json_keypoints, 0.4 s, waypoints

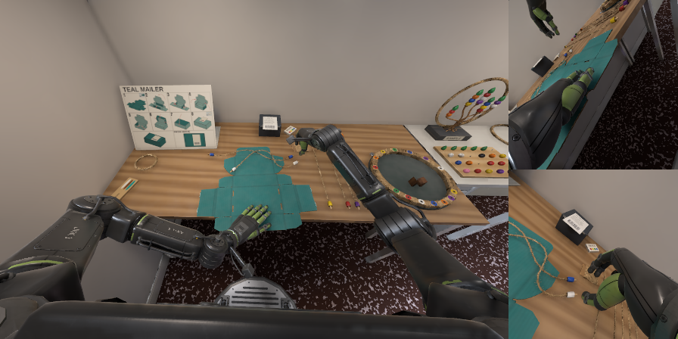R 648 -176 914, 20 2 -98, 98 8 20, 38, tips 15 21 124, 24 73 126, 6 73 125, -9 41 66, -21 39 59. L 327 17 765, 18 -14 -97, -78 58 -23, 31, tips 56 -104 75, 27 -144 96, 4 -155 100, -18 -145 98, -40 -123 85. Base. Head 2 50. Camera 100 3 1417, 64 2 -77, 4 -100 0
{"right": {"points": [623.4, -177.7, 1031.9, 619.7, -177.9, 908.5, 676.0, -173.5, 920.3], "thumb": [15.0, 20.5, 124.4], "index": [23.8, 73.1, 125.6], "middle": [5.9, 73.4, 125.0], "ring": [-9.5, 40.6, 65.5], "little": [-21.1, 38.7, 59.2]}, "left": {"points": [305.3, 33.3, 882.1, 307.4, 31.6, 759.4, 347.2, 2.0, 771.1], "thumb": [55.8, -103.5, 74.7], "index": [27.1, -143.7, 96.5], "middle": [3.8, -155.3, 100.0], "ring": [-17.8, -144.9, 97.6], "little": [-40.2, -122.5, 85.5]}, "base": [0.0, 0.0, 0.000], "head": [0.036, 0.874]}

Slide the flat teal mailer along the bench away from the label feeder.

{"right": {"points": [600.4, -182.3, 1018.8, 582.1, -185.7, 896.8, 639.2, -178.1, 901.7], "thumb": [15.2, 20.6, 124.5], "index": [23.8, 73.2, 124.9], "middle": [5.9, 73.1, 125.4], "ring": [-9.5, 40.8, 65.5], "little": [-21.0, 38.7, 59.1]}, "left": {"points": [306.8, 36.5, 911.2, 308.3, 35.5, 789.0, 344.9, 8.7, 798.4], "thumb": [55.9, -104.1, 75.1], "index": [27.1, -141.7, 98.4], "middle": [4.9, -148.3, 106.9], "ring": [-16.8, -143.8, 99.7], "little": [-39.8, -122.2, 86.0]}, "base": [-0.1, -0.1, 0.000]}
